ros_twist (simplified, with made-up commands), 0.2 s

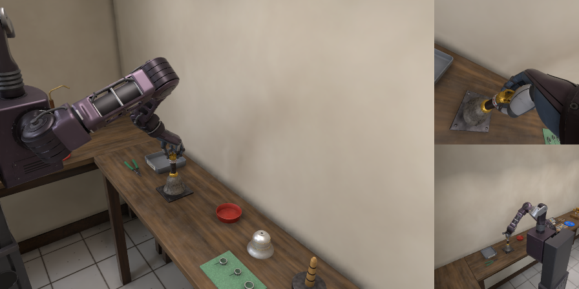R 495 -69 161, 0 0 -100, 88 -47 0, 21, tips 13 23 104, 20 56 105, 5 57 105, -8 33 51, -17 33 45. Base. Camera -146 -967 768, 62 64 -46, 72 -69 1

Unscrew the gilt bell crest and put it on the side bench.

twist: {linear: {x: -0.002, y: 0.006, z: 0.001}, angular: {x: 0.01, y: 0.02, z: 2.08}}
gripper: {position: 0.006}
thumb: {thumb_x: 0.000, thumb_y: 0.000, thumb_z: 0.000}
index: {index_x: 0.000, index_y: 0.000, index_z: 0.000}
middle: {middle_x: 0.000, middle_y: 0.000, middle_z: 0.000}
ring: {ring_x: 0.000, ring_y: 0.000, ring_z: -0.006}
little: {little_x: 0.000, little_y: 0.000, little_z: 0.000}
cmd_vel: {linear: {x: 0.000, y: 0.000}, angular: {z: 0.00}}
